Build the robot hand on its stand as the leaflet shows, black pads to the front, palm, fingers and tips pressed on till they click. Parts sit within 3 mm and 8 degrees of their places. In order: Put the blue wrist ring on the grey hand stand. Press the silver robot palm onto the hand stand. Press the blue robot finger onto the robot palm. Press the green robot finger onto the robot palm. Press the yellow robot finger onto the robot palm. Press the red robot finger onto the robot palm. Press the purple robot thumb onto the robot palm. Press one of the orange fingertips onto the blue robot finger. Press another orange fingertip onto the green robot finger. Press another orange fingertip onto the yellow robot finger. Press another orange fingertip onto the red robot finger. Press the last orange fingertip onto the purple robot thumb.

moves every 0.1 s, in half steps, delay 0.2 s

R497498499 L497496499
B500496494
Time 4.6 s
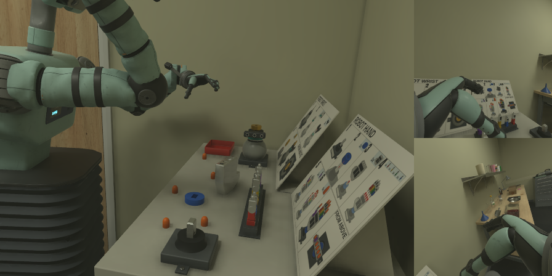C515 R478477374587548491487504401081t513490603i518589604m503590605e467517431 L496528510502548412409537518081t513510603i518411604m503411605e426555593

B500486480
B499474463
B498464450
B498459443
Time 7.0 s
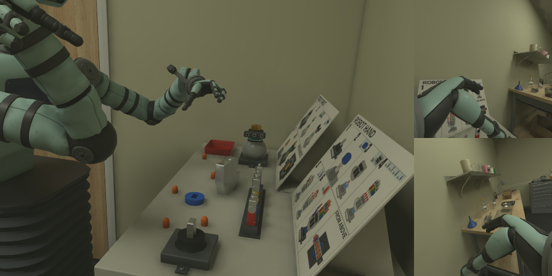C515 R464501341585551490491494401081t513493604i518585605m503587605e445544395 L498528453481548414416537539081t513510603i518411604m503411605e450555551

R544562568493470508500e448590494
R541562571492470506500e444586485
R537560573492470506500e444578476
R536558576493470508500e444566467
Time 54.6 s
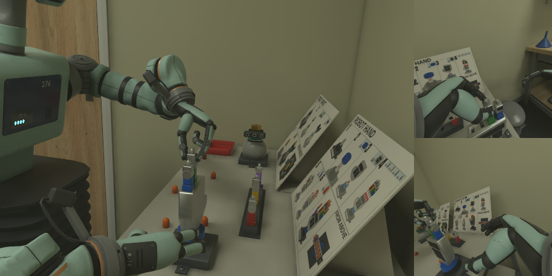C515 R489562353509538592599491493063t512501604i518577605m503577605e391560329 L495545395486583446403498523007t513475604i513449605m505462552e473537494

Lt500502500i500499500
Lt500502500i500498500
L499498503t500505500i500494500m500501504
Lt500503500m500500504
Lt500501500i500497500m500500505
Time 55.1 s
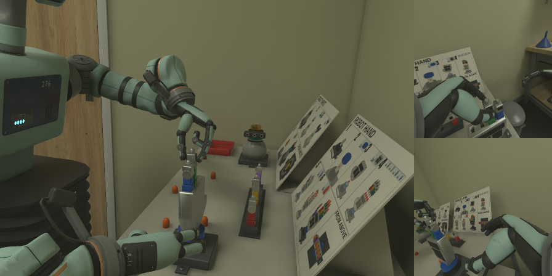C515 R489562353509538592599491493063t512501604i518577605m503577605e391560329 L495546395486583447403498523011t513478604i513446606m505462552e473537494

Lm500500505
L496494502t500501500i500498500
L496476502t500507500i500493500
L500456504t500509500i500491500m500500502
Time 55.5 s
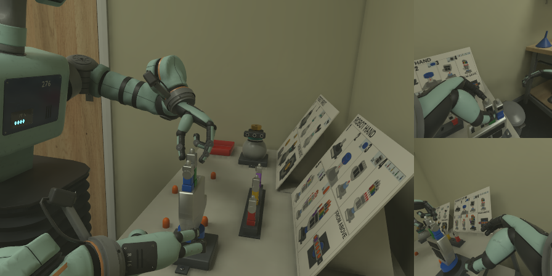C515 R489562353509538592599491493063t512501604i518577605m503577605e391560329 L496546395485583447403498523015t513480604i513442606m505463559e473537494

L507452519t500507500m500501502
L516462537501498497500m500501502
L530492559
L542524573501498497500
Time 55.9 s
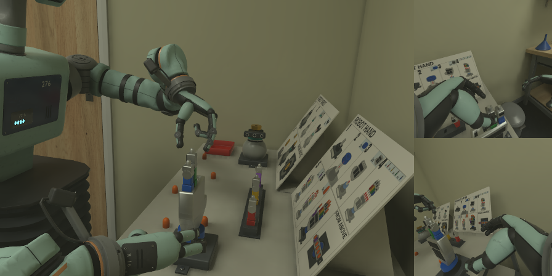C515 R489562353509537592599491493063t512501604i518577605m503577605e391560329 L497538398486583447403498523027t513488605i513433606m505463561e474532496

L547544579501498497500
L544550579
L543552575501500497500
L544552574
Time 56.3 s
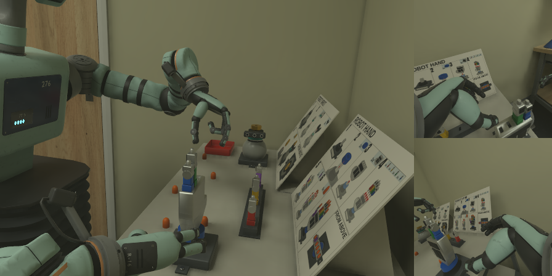C515 R489562353509538592599491493063t512501604i518577605m503577605e391560329 L507546415488584447402500521028t513488605i513433606m505464562e473539511

L546552573
L549552574
L553548574
L556544571
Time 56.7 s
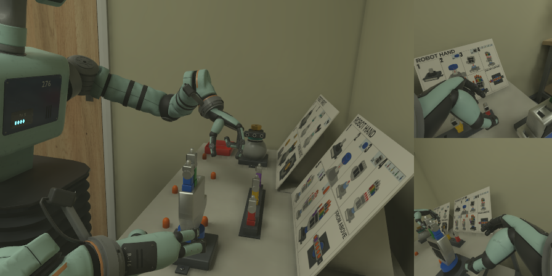C515 R489562353509538592599491493063t512501604i518577605m503577605e391560329 L518558431489584447402501522028t513488605i513433606m505464562e469546523

L560542569
L559540567498498501500
L554530556
L542520542
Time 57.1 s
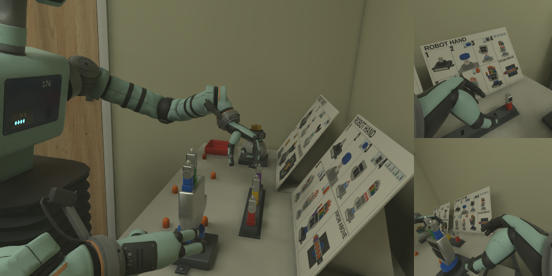C515 R489562353509538592599491493063t512501604i518577605m503577605e391560329 L529567444489584447402501522028t513488605i513433606m505464562e465548530

L522508523
L506500508
hold
hold
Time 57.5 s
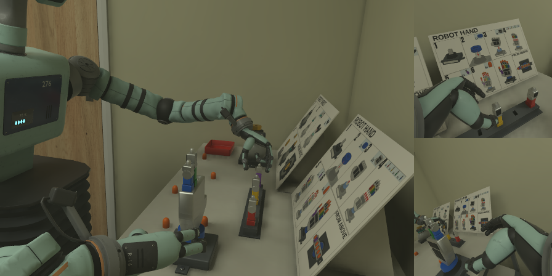C515 R489562353509538592599491493063t512501604i518577605m503577605e391560329 L537571452489584446402500521028t513488605i513433606m505464562e465549530

hold
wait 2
L497496499
hold
hold
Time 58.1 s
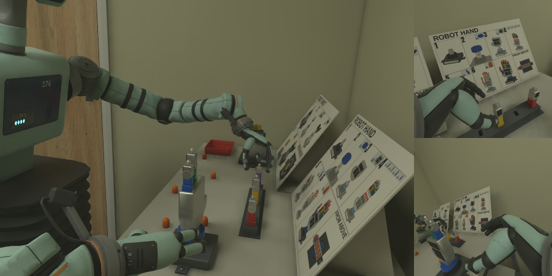C515 R489562353509538592599491493063t512501604i518577605m503577605e391560329 L537571452489584446402500521028t513488605i513433606m505464562e465549530

hold
L495512489501500502500t500494500i500505500
L492528479501502502500
L494530478t500494500i500505500
L494524483t500495500i500506500
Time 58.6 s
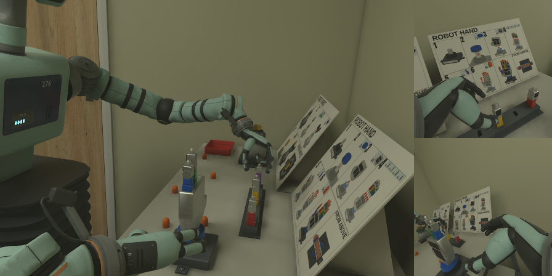C515 R489562353509538592599491493063t512501604i518577605m503577605e391560329 L536574449488584447402499521022t513485605i513436606m505464562e465550528

L496512491t500496500i500507500
Lt500496500i500507500
Lt500496500i500507500
Lt500496500i500507500
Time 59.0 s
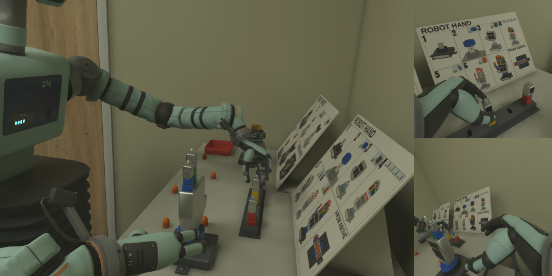C515 R489562353509538592599491493063t512501604i518577605m503577605e391560329 L536578447488584447402499522015t513480605i513442606m505464562e465552526

Lt500495500i500507500
Lt500495500i501507500
Lt500497499i501505498
Lt500493498i501509497m500500498
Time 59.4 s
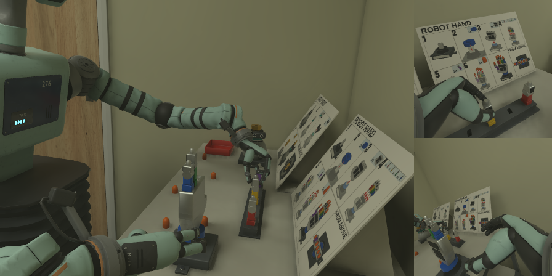C515 R489562353509538592599491493063t512501604i518577605m503577605e391560329 L536578447488584447402500522008t513477605i513449607m505464562e465552526

L496494502t500491497i501510496m500500497
L496476502t501490497
L497454499t501489497i502511496m500500497
L490444489
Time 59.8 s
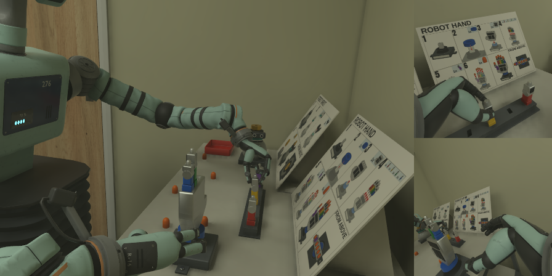C515 R489562353509538592599491493063t512501604i518577605m503577605e391560329 L536577447488584447402499522007t512477605i513450606m505463560e465551527

L481442478i502510497m500500497
L468436462
L459430447
L454428438m500500497
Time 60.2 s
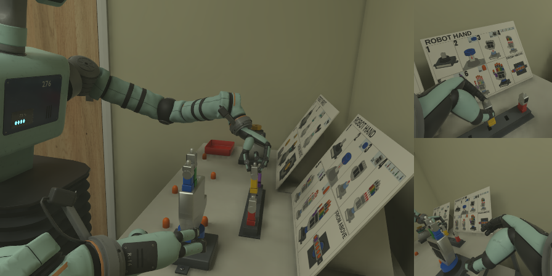C515 R489562353509538592599491493063t512501604i518577605m503577605e391560329 L533566443488584447402500522007t512476604i514450606m506463557e468546525

L450430433
L447434432
L447438430
L445444427t502490498m500499499
